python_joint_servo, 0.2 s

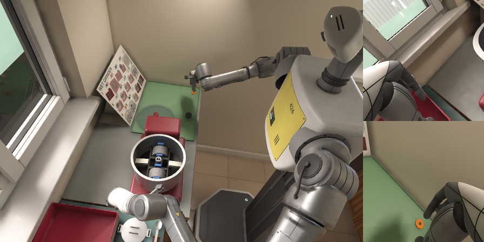R joints -9 52 -17 112 9 -90 103, 422 -568 135, 0 0 -100, 25 -97 0, 21, tips 15 25 122, 17 76 124, 7 47 80, -11 43 71. L joints 28 54 -54 111 18 -48 52, 631 224 202, 16 -6 -99, -93 34 -17, 19, tips 15 -26 134, 16 -76 135, 7 -46 80, -11 -44 71. Torso joints 900. Base. Camera 433 550 1101, 2 -65 -76, -99 -12 8
right.servo_j([-0.164, 0.912, -0.294, 1.948, 0.154, -1.565, 1.789])
right.gripper.move(0.021)
right.move_thumb(0.015, 0.025, 0.122)
right.move_index(0.017, 0.076, 0.124)
right.move_middle(0.007, 0.047, 0.080)
right.move_ring(-0.011, 0.043, 0.071)
left.servo_j([0.493, 0.934, -0.938, 1.940, 0.322, -0.830, 0.901])
left.gripper.move(0.019)
left.move_thumb(0.015, -0.026, 0.134)
left.move_index(0.016, -0.076, 0.135)
left.move_middle(0.007, -0.046, 0.080)
left.move_ring(-0.011, -0.044, 0.071)
torso.move(0.900)
base.move(0.000, 0.000, 0.000)

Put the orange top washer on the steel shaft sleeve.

right.servo_j([-0.145, 0.872, -0.265, 1.756, 0.154, -1.514, 1.864])
right.move_index(0.017, 0.077, 0.124)
left.servo_j([0.493, 0.934, -0.938, 1.940, 0.324, -0.830, 0.901])
left.gripper.move(0.020)
left.move_thumb(0.015, -0.025, 0.135)
left.move_index(0.016, -0.077, 0.135)
